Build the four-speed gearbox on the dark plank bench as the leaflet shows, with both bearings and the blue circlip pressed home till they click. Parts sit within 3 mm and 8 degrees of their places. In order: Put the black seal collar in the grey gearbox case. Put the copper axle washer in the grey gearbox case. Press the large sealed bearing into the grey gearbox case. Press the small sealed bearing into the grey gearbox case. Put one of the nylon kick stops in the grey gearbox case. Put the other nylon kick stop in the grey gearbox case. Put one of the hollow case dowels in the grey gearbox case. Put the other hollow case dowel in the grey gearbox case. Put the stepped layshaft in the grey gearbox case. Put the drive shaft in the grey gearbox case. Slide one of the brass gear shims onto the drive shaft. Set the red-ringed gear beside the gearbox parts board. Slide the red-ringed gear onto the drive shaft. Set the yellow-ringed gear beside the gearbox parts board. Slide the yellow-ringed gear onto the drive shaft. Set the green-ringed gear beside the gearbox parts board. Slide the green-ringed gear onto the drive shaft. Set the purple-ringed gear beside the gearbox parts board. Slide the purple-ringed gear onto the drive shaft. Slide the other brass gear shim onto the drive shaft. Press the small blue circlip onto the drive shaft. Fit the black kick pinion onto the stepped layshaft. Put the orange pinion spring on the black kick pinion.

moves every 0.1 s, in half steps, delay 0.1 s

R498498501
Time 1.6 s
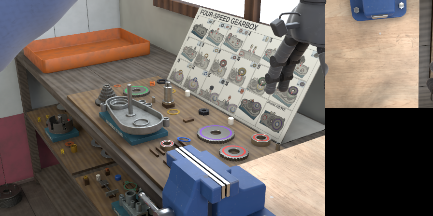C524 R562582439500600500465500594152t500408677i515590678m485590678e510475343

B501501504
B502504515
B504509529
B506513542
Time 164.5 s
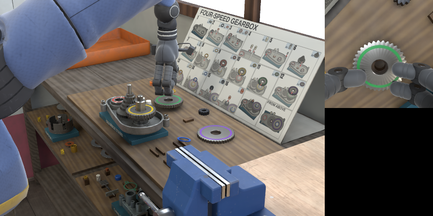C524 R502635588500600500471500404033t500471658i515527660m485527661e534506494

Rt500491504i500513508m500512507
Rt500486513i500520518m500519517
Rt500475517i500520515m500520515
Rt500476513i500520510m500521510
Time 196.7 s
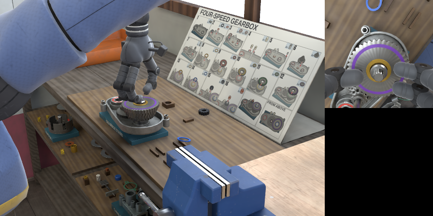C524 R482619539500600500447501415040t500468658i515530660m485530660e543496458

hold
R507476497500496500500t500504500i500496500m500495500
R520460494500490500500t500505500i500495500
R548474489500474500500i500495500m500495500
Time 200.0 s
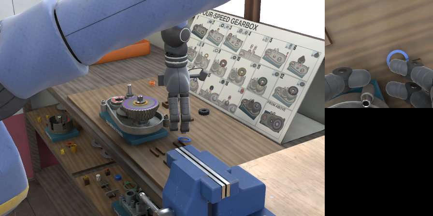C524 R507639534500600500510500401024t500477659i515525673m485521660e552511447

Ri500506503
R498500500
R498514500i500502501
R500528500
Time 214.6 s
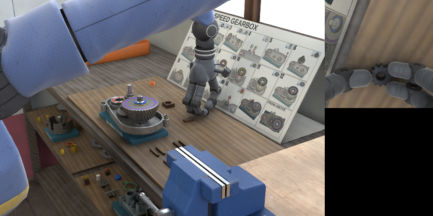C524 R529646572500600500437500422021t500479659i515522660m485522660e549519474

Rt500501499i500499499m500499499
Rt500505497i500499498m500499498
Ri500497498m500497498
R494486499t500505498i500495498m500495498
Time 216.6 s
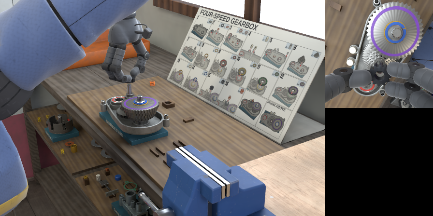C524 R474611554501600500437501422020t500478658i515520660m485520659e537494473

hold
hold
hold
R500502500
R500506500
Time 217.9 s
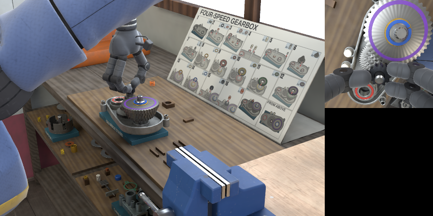C524 R474619554500600500437500422020t500478658i515520659m485520659e540499476

hold
Rt500503499i500498499m500498499
Rt500501500i500500501m500500501
Rt500498500i500502500m500502500
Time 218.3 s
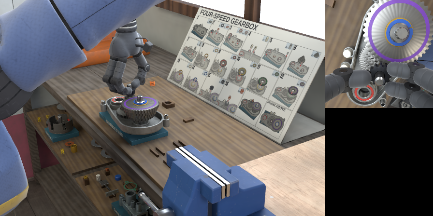C524 R474620554500600500437500422020t500478658i515520660m485520660e540500476

Rt500497500i500503500m500503500
hold
hold
Ri500501500m500501500
Rm500501500
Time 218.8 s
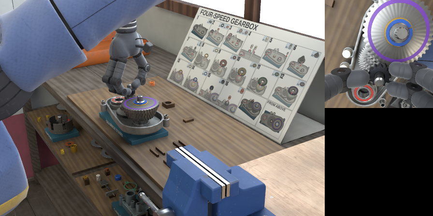C524 R474620554500600500437500422025t500475658i515523660m485523660e540500476

R498482501t500499501
R499458504e493476486
R501438523e483464492
R506430553e471460512
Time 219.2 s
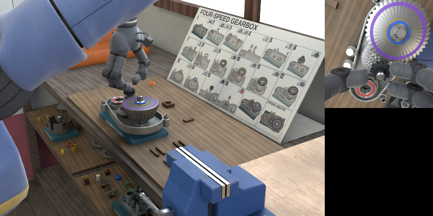C524 R474615555500600500437500422027t500474659i515523660m485524660e539497475

R511448585e453448536
R518480609e449464562
R519506620e459496581
R519524620e469524587
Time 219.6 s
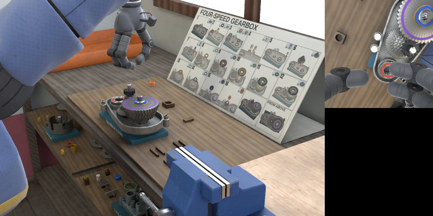C524 R477607574500600499437499422027t500474659i515523660m485524660e530488482

R520530618e469530587
R520534616e467534587
R518532615e463536588
R516532617e459538589
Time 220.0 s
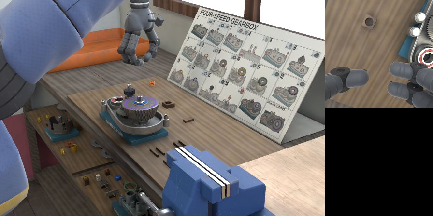C524 R482613599499600499437498422027t500474659i515523660m485524660e522492501

R518534617e461550589
R518538615e461562587
R518550609
R516564600
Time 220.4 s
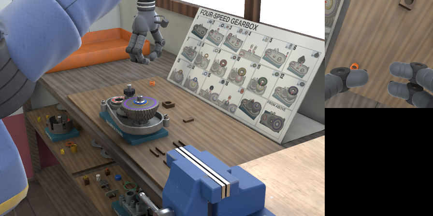C524 R486621624499600499437498422027t500474659i515523660m485524660e512501520

R510572578
R505576548
R503560521
R501530506
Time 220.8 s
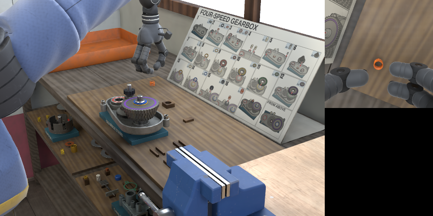C524 R488636638499600499437498422027t500474659i515523660m485524660e504514534

hold
hold
hold
hold
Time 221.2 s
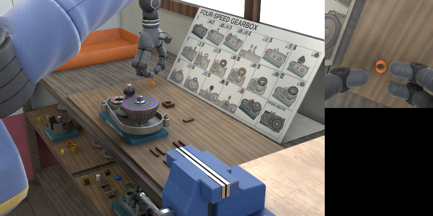C524 R489638639500600500437499422027t500474659i515523660m485524660e505517535

R496520499t500501500
R497538497t500503499i500498499m500499499
R497544497t500501500i500500501m500500501
R499536498t500502499i500499500m500499500
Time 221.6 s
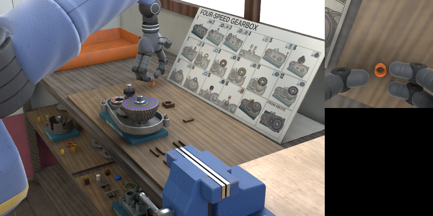C524 R488643638500600500437499422025t500476658i515523660m485523659e505520536

R496520499t500503498i500497499m500497499
Rt500500501i500499500m500499500
Rt500499501
hold
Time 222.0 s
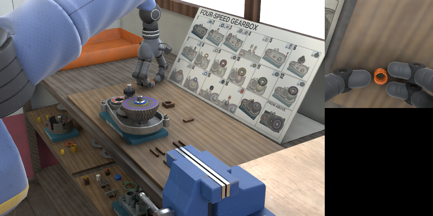C524 R488647638500600500437499422022t500477658i515521660m485522659e506523537

Rt500503500i500496500m500496500
Rt500505500i500495500m500495500
R498498500i500495500
Rt500504500i500495500m500495500
Rt500503500i500495500m500495500
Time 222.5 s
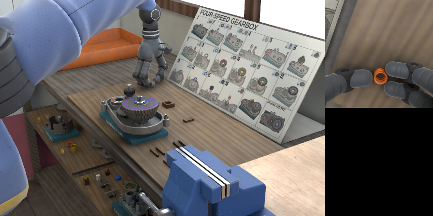C524 R488647638500600500437500422015t500480659i515518660m485518660e506523537

Rt500503500i500495500m500495500
Rt500504500i500495500m500495500
Rt500499500i500500499m500495500
Rt500500499i500499499m500500499
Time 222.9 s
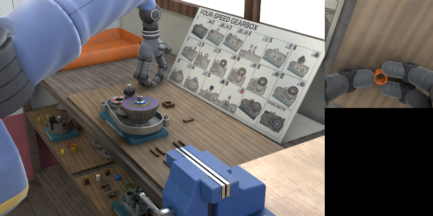C524 R488647638500600500437500422008t500483659i515513661m485513660e506523537

Rt500502498i500498498m500499499
R499494498m500500499
R497472493
R496448483m500498499e501466486
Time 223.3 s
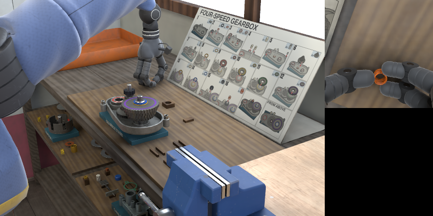C524 R488647638500600500437500422007t500483658i515513660m485512660e506523536

R489428452
R482424418i500497499
R480432393
R479446380t500503499
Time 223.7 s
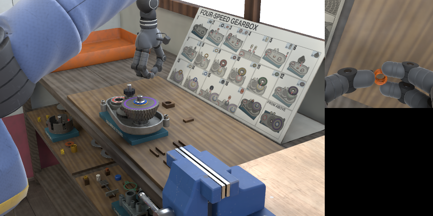C524 R487634629500600501437500422007t500483658i515513660m485512660e511512527

R476454375m500498499e551458415
R476454375i500497499e547458414
R476454375t500503499m500497499e543464413
R476454373e541470413
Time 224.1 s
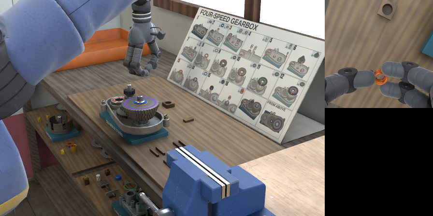C524 R482624603501600501437501422006t500484658i515513660m485512660e523502508

R476454373e537472412
R476454373e533472411
R474456375e531476411
R474462381e528482414
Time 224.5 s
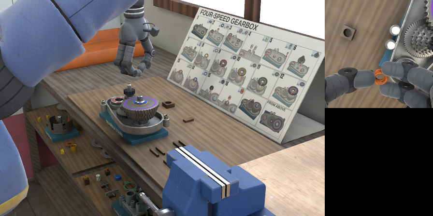C524 R478614576501600502437502422006t500484658i515512660m485512660e531494488

R481486403e523496436
R487512431e521512464
R492518465e513512487
Rt500502499m500498499e507508497
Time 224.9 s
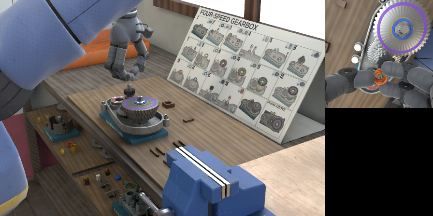C524 R474611556501600502437501422006t500484658i515512660m485512660e536492474

R496498499
hold
hold
hold
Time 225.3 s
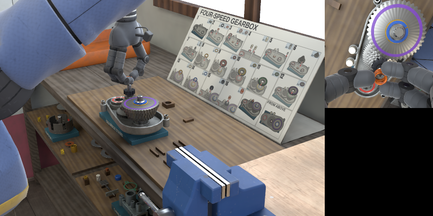C524 R474613554500600500437500422006t500483658i515512660m485512660e537492473

R499500498
R497502497
R497508497
R498514500
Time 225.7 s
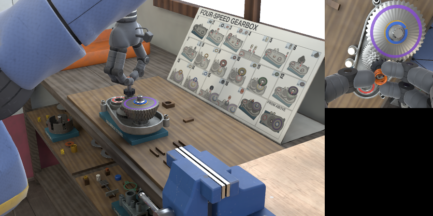C524 R474613554500600500437500422006t500483658i515512660m485512660e537493473

R498522500
R496524499
R496516499
hold
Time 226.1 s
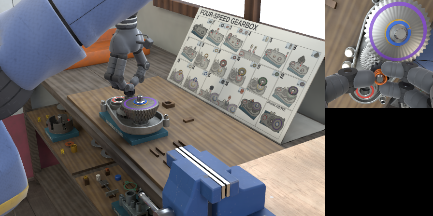C524 R474618554500600500437500422006t500483658i515512660m485512660e538496475

hold
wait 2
Rt500501500i500499500m500499500
Rt500501500i500499500m500499500
Rt500498500i500502500m500502500
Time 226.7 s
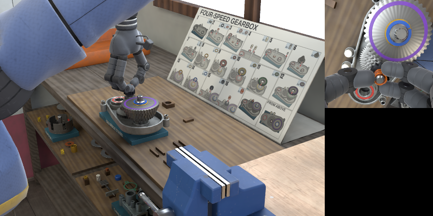C524 R474618554500600500437500422006t500483658i515512660m485512660e538496475

Rt500497500i500503500m500503500
Rt500496500i500505500m500505500
Rt500492500i500510500m500510500
Rt500485501i500516500m500517500
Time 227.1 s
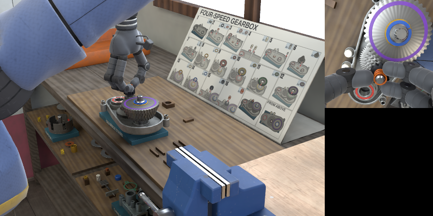C524 R474618554500600500437500422012t500480659i515515660m485515660e538496475

Rt500486500i500516500m500517500
Rm500512500
hold
R498480500
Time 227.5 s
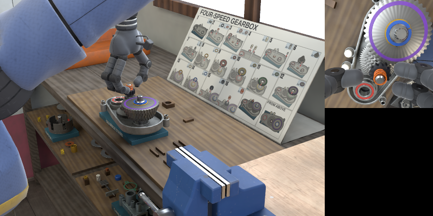C524 R474618554500600500437500422043t500466659i515531660m485532660e538496475

R499450498e493474478
R505422479e493460449
R515408446e502460412
R527412412e512470379
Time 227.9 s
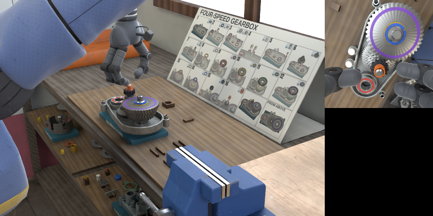C524 R475609552500600500437500422047t500464659i515533660m485534660e537491470

R536426391e518484362
R538444390e519498367
R533462403e515508384
R520480433
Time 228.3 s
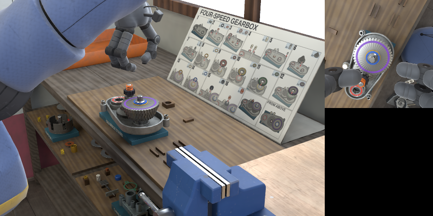C524 R482594532500600502437501422047t500465659i515533660m485534660e540486442

R507492469
hold
hold
hold
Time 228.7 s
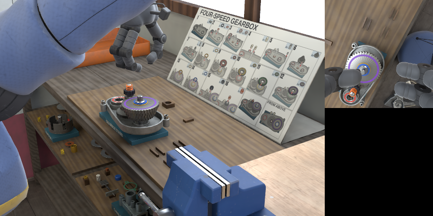C524 R485592523500600501437501422047t500465659i515533660m485534660e541487432

hold
hold
R497496497
hold
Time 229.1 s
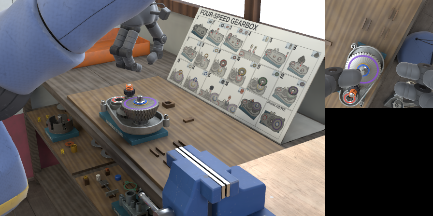C524 R485592523500600500437500422047t500465659i515533660m485534660e541487432

hold
hold
hold
hold
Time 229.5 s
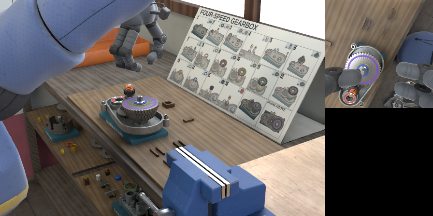C524 R485591523500600500437500422047t500465659i515533660m485534660e541487432

hold
hold
hold
hold
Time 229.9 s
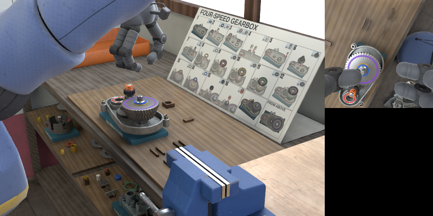C524 R485591523500600500437500422047t500465659i515533660m485534660e541487432

done
